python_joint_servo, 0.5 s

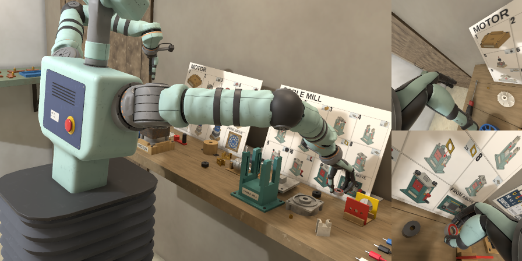R joints 83 78 -99 82 -129 48 -122, 590 -468 57, 0 0 -100, 88 -47 0, 26, tips 13 19 104, 18 57 105, 3 58 105. L joints 130 84 -116 114 -133 104 -106, 484 350 262, 0 0 -100, -56 -83 0, 81, tips 13 10 103, 18 -89 104, 3 -90 105. Torso joints 252. Base. Camera -541 -1057 612, 64 70 -32, 75 -66 6
right.servo_j([1.443, 1.364, -1.722, 1.432, -2.257, 0.845, -2.132])
right.gripper.move(0.026)
right.move_thumb(0.013, 0.019, 0.104)
right.move_index(0.018, 0.057, 0.105)
right.move_middle(0.003, 0.058, 0.105)
left.servo_j([2.275, 1.461, -2.027, 1.996, -2.323, 1.822, -1.857])
left.gripper.move(0.081)
left.move_thumb(0.013, 0.010, 0.103)
left.move_index(0.018, -0.089, 0.104)
left.move_middle(0.003, -0.090, 0.105)
torso.move(0.252)
base.move(0.000, 0.000, 0.000)

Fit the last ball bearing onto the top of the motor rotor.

right.servo_j([1.551, 1.527, -1.720, 1.687, -2.311, 0.999, -2.136])
right.gripper.move(0.011)
right.move_thumb(0.013, 0.027, 0.103)
right.move_index(0.018, 0.052, 0.104)
right.move_middle(0.003, 0.055, 0.105)
left.servo_j([2.273, 1.458, -2.026, 1.993, -2.322, 1.820, -1.857])
